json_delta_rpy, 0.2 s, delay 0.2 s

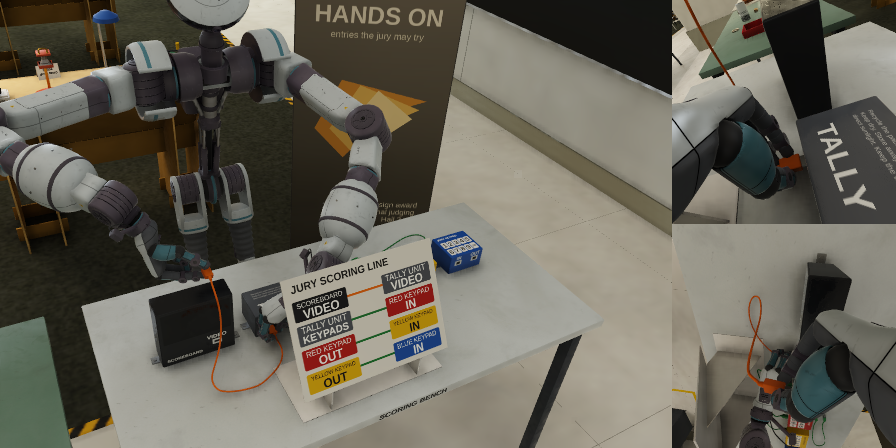R 692 -262 311, 47 85 -22, -13 -18 -98, 0, tips 23 43 153, 24 71 155, 9 55 82. L 711 -83 49, -22 -5 -97, -13 99 -2, 12, tips 20 -40 154, 29 -74 155, 5 -70 155. Base. Camera 1810 -552 1268, -70 41 -58, 47 88 6

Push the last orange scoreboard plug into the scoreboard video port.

{"left": {"position": {"x": 4.7, "y": 0.1, "z": 0.6}, "grip": 0.00, "thumb": {"thumb_x": -0.6, "thumb_y": 5.3, "thumb_z": 3.0}, "index": {"index_x": 0.4, "index_y": -3.4, "index_z": 2.0}, "middle": {"middle_x": -0.1, "middle_y": -1.5, "middle_z": 0.3}}}
